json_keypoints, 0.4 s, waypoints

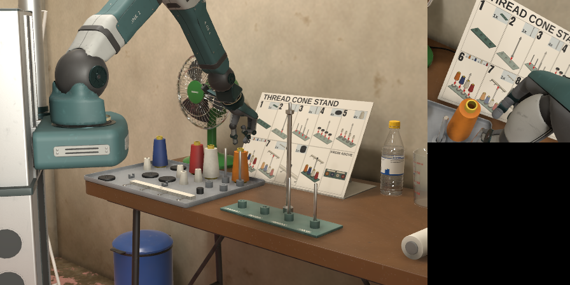R 506 427 890, -10 23 -97, 92 38 0, 10, tips 15 29 124, 16 64 125, 6 43 74. Base. Camera 114 -1384 1233, 17 97 -19, 99 -17 0
{"arm": {"points": [518.1, 398.8, 1005.7, 492.4, 420.9, 889.6, 519.9, 432.4, 889.5], "thumb": [15.3, 29.2, 124.1], "index": [15.6, 64.5, 125.4], "middle": [6.3, 43.5, 74.1]}, "base": [0.0, 0.0, 0.000]}

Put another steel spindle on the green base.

{"arm": {"points": [517.5, 402.2, 956.3, 491.9, 424.9, 840.3, 519.8, 436.5, 840.3], "thumb": [15.2, 29.1, 124.1], "index": [15.5, 64.2, 125.3], "middle": [6.4, 43.5, 73.7]}}
